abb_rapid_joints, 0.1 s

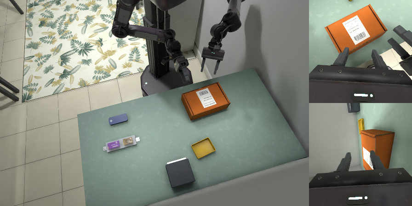R joints -22 19 -47 109 64 -11 -83, 416 -168 142, 91 -27 -31, -30 8 -95, 50. L joints 31 25 -52 106 -57 -49 -112, 459 -47 176, 37 -44 -82, -78 -62 -2, 60. Torso joints 836. Base. Camera 822 -607 1070, -38 21 -90, 58 82 -6
T_ROB_R: MoveAbsJ [-21.8,18.8,-46.9,108.9,64.4,-10.6,-83.1], vmax, fine, tool0;
T_ROB_R: g_MoveTo 50.2;
T_ROB_L: MoveAbsJ [30.7,25.0,-52.1,105.9,-56.7,-48.6,-111.9], vmax, fine, tool0;
T_ROB_L: g_MoveTo 60.4;
Set_torso [835.5];
Set_base [0.0,0.0,0.0];

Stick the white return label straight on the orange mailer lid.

Stop;
